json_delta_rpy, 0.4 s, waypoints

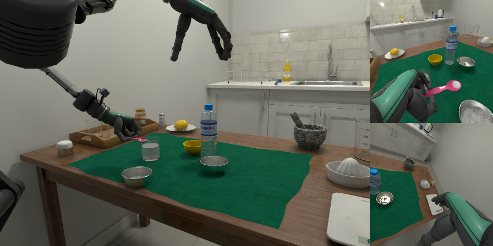R 552 64 390, 0 0 -100, 100 0 0, 96, tips 15 -12 123, 21 106 124, 4 106 125, -13 107 122, -28 104 102. L 385 382 103, 33 -40 -86, -79 -61 -2, 4, tips 17 -33 106, 18 -60 108, 7 -44 71, -10 -41 63, -21 -40 57. Camera 387 -527 371, 20 95 -23, 98 -21 -3

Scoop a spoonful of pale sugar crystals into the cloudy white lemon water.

{"right": {"position": {"x": -0.2, "y": 0.4, "z": 0.5}, "rotation": {"roll": 0.0, "pitch": -0.1, "yaw": 0.0}}, "left": {"position": {"x": 16.0, "y": 77.9, "z": -2.7}, "rotation": {"roll": 2.5, "pitch": -0.8, "yaw": 0.4}, "grip": 0.02, "thumb": {"thumb_x": 0.4, "thumb_y": -1.6, "thumb_z": -1.3}, "index": {"index_x": 0.4, "index_y": 2.8, "index_z": -1.1}, "middle": {"middle_x": 0.0, "middle_y": 0.0, "middle_z": 0.1}, "ring": {"ring_x": 0.0, "ring_y": 0.0, "ring_z": 0.1}, "little": {"little_x": 0.3, "little_y": 0.0, "little_z": -0.5}}}
